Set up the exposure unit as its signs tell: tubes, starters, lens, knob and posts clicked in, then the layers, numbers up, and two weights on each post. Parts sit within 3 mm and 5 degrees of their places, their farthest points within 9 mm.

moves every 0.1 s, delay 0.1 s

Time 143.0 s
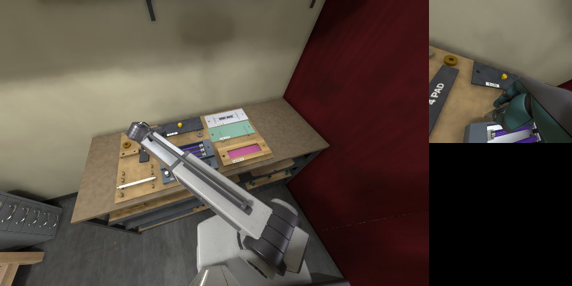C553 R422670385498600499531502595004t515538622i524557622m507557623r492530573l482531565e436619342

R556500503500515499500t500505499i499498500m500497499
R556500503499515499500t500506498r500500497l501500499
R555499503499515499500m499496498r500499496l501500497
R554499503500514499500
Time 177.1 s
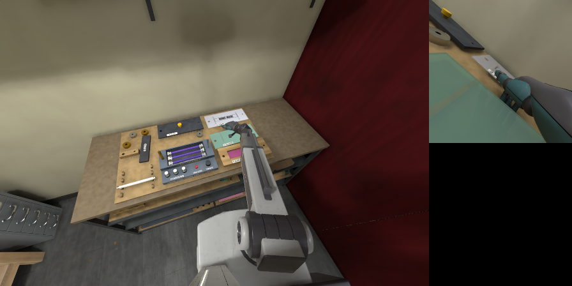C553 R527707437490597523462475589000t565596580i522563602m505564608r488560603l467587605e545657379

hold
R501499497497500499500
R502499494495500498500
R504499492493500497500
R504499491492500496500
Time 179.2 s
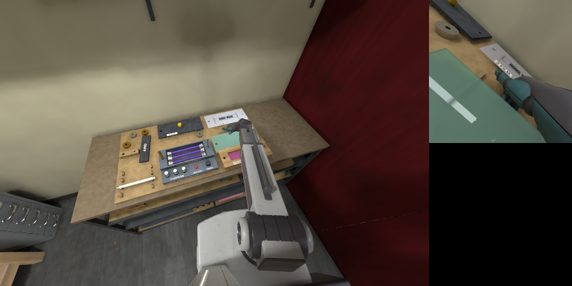C553 R531706428501600499464501593000t565596580i522563602m505564607r488560603l467587605e543649380

R503500491499502501500
R503498493497502503500
R503496495495502506500
R503493496493502508500
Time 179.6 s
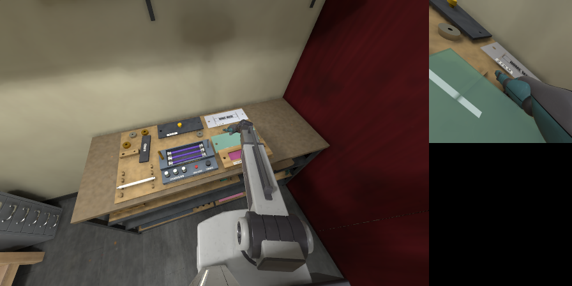C553 R533706422498600496466503594000t565596580i522565603m505564607r488561603l467587605e546648375

R503492496492501509500r500499499
R503493496493501509500
R502494497495501507500
R502496498
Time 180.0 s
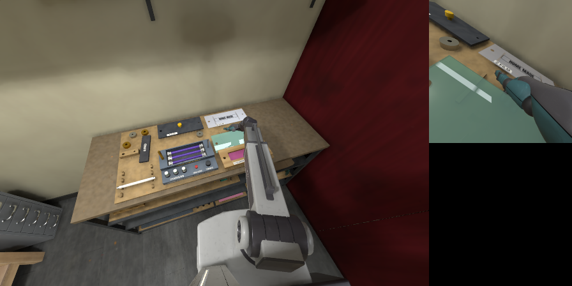C553 R534703420485598485467509594000t565596580i522566603m505565608r488560603l467587605e551646378

hold
R501499499500500501500
hold
Ri500491503m499490502r500491502l500494502
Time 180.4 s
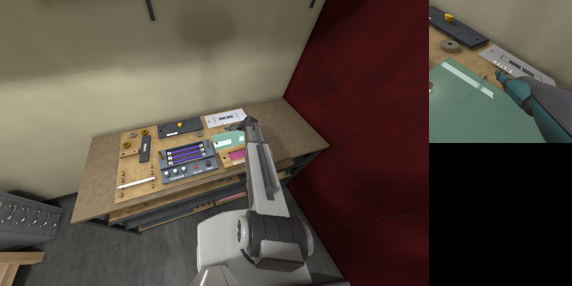C553 R534703420484597484467510594000t565596580i522567604m505565608r488560602l467587605e552646379

Rm500489502r500489500l499480503
Rm500484487r501485488l497478502
Ri499493499m501484486r502485486l498478501
R502500498i499495500m500485485r502486485l501479499
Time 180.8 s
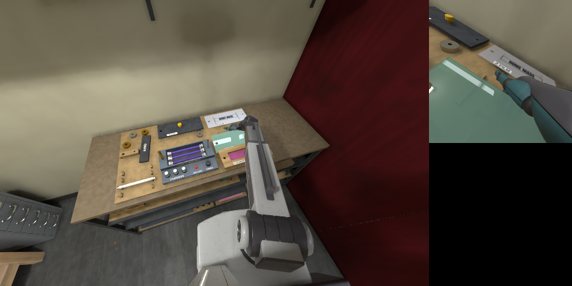C553 R534702420484597483466510594000t565596580i523560607m505550603r489547598l465573608e552645379

Ri500495501m501488484r502489485l503479497
Ri500497501m501489483r502490484l504480496
Rm501491482r502492483l506481494
Rm500494482r502494483l508483492
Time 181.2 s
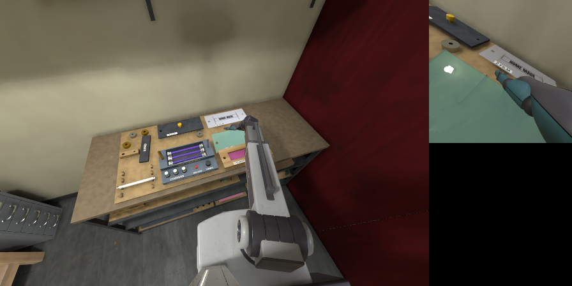C553 R534703420484597483466511593000t565596580i522554608m506536585r491535582l468549605e552645380

Rm499495482r501496483l508484490
Rm498496483r500496484l504492494
Rm498496484r499496485l501497496
Rt499500501m498496484l500500498
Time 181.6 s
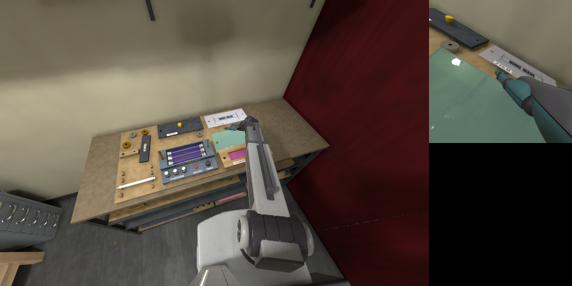C553 R533703420482597484467510594000t566596579i522554608m505532577r491531574l476533596e553646379

Ri500507495m500501496r498501499l498507500
R502499500502501499500i500500488m501506504r498504504l495518495
R501500500504501499500l496516491
R500501501506501500500i500493490l498509490
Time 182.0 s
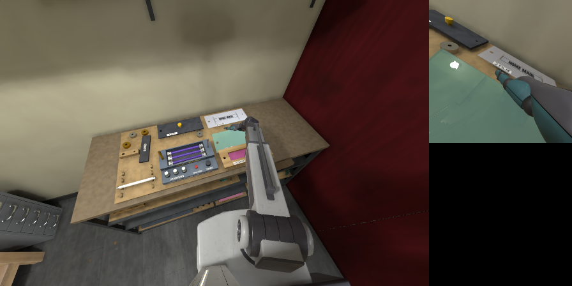C553 R534703420481597486467507594000t564597579i522557600m505535579r489533576l473543593e553647379

R499502502506500501500i499489489l500498490
R499502502506500501500i499488488l501492490
R500502502506501502500i500488487l501490490
R499502502506501502500i500492489l501490489
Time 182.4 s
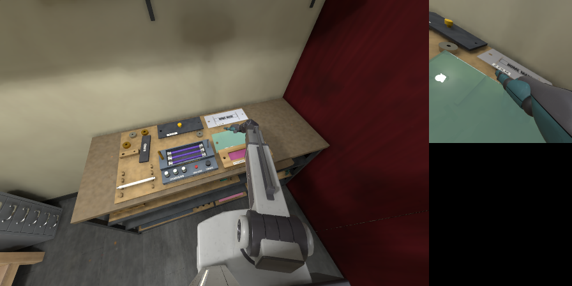C553 R533704421479598492467500594000t564596579i521546589m505537582r489535578l472545582e553649376

R499502503506500502500i501500500m500501501r500501501l500501500
R499501503507500502500i500500499m500500499r500500499l500500499
R499501502507501502500t499500500i500499497m500500497r500500498l500500499
R499501502506501502500i500498495m500499495r500499496l500499498
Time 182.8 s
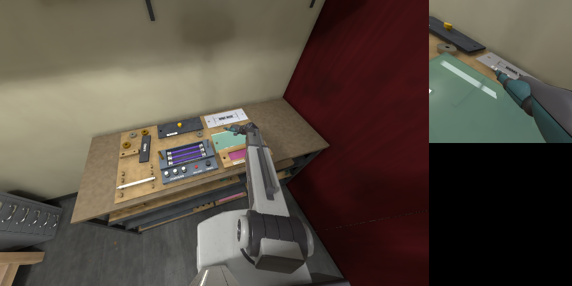C553 R532705423476597502467490594000t564596580i522541584m506538582r489535578l472539575e554652374

R499502503505500502500t498500500i500498494m500499493r500499495l500499498
R499502503505500503500t497501500i500498494m500499493r500499495l500499498
R500501502506501503500t495502499i500498492m500499491r500499493l500499497
R500501502506501502500t495503499i500498492m500499491r500499493l500499497
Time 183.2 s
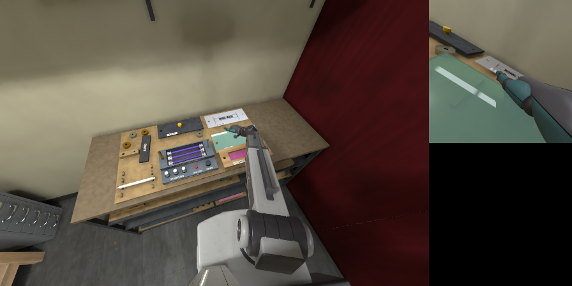C553 R530706426472596510469481593000t562597579i521539579m506537576r489534573l473538572e552655374

R499501502506500502500t495502499i500498492m500499491r500499493l500499497
R499501503506500502500t496502499i500499492m500500491r500500493l500499497
R499501502505501503500i500499492m500500491r500500493l500499497
R499501502505501503500t498501500i501499492m500500491r500500493l500499497
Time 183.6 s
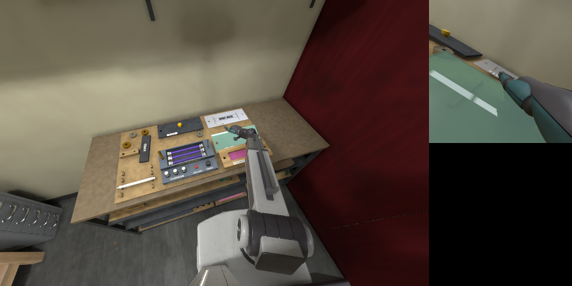C553 R531707426470594519469472591000t556600578i521537573m506533571r489531568l473537569e555659370

R499502502506500502500r500500493l500499497
R499502502506500502500t499500500i501500492m500501491r500500493l500499497
R499501502506500503500i500500492m500501491r500501493l500499497
R499501502506501503500r500501493l500499497
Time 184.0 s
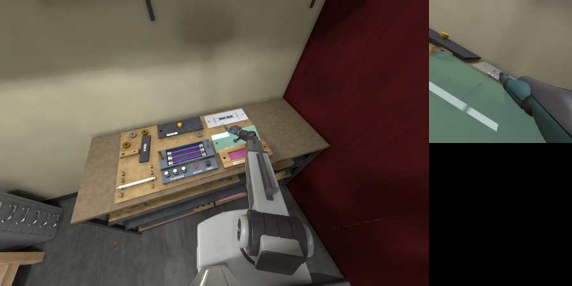C553 R530708427467591526470464588000t555600578i522535570m506531567r489529563l473535566e555663368

R499501501506501503500i500500492m500501492r499501493l500499497
R499501501506501503500m500501492r499501493l500500497
R500501501506501502500i501500492m500501492r499501493l500500497
R500501501506501502500m500502492r500501493l500500497
